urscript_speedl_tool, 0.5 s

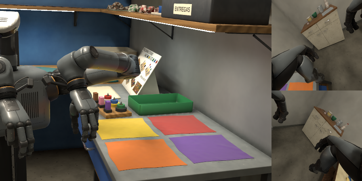R -299 396 885, 0 100 0, 61 1 -79, 56, tips 17 11 124, 27 83 125, 6 83 125, -13 40 67. L -149 394 1005, 0 100 -1, -61 0 79, 55, tips 17 -11 124, 27 -83 124, 6 -83 125, -13 -40 67. Base. Camera 549, 1 24 97, 100 -5 0

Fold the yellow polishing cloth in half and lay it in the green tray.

speedl(in_tool([0.002, 0.000, 0.001, 0.00, 0.00, 0.00]), a=5) # right
rq_move(107) # right
set_thumb([0.000, 0.000, 0.000]) # right
set_index([0.000, 0.000, 0.000]) # right
set_middle([0.000, 0.000, 0.000]) # right
set_ring([0.000, 0.000, 0.000]) # right
speedl(in_tool([0.000, 0.000, 0.000, 0.00, 0.00, 0.00]), a=5) # left
rq_move(107) # left
set_thumb([0.000, 0.000, 0.000]) # left
set_index([0.000, 0.000, 0.000]) # left
set_middle([0.000, 0.000, 0.000]) # left
set_ring([0.000, 0.000, 0.000]) # left
set_base([0.000, 0.000, 0.579])
